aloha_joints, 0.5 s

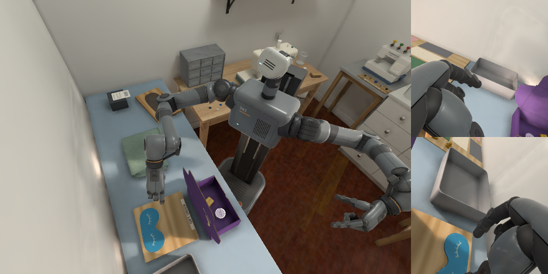R joints 58 56 -41 103 70 -69 8, 649 -129 229, 8 -3 -100, 73 68 4, 32, tips 17 13 123, 27 80 125, 6 44 75, -13 40 67. L joints -55 61 79 120 134 -71 24, 340 445 345, 14 -79 -60, -98 -18 0, 71, tips 17 13 122, 29 -105 124, 6 -44 75, -13 -40 67. Torso joints 606. Base. Camera 842 190 1046, -53 -34 -78, -60 80 6
[-0.959, 1.068, 1.371, 2.096, 2.344, -1.239, 0.425, 0.74, 0.017, 0.013, 0.122, 0.029, -0.105, 0.124, 0.006, -0.044, 0.075, -0.013, -0.040, 0.067, 1.007, 0.969, -0.710, 1.799, 1.228, -1.210, 0.148, 0.34, 0.017, 0.013, 0.123, 0.027, 0.080, 0.125, 0.006, 0.044, 0.075, -0.013, 0.040, 0.067, 0.606, 0.000, 0.000, 0.000]

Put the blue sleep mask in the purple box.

[-0.959, 1.067, 1.371, 2.095, 2.345, -1.240, 0.424, 0.73, 0.017, 0.013, 0.122, 0.029, -0.105, 0.123, 0.006, -0.044, 0.075, -0.013, -0.040, 0.067, 1.007, 0.828, -0.799, 1.469, 1.204, -1.042, -0.186, 0.34, 0.017, 0.013, 0.123, 0.026, 0.080, 0.125, 0.006, 0.044, 0.076, -0.013, 0.040, 0.067, 0.606, 0.000, 0.000, 0.000]
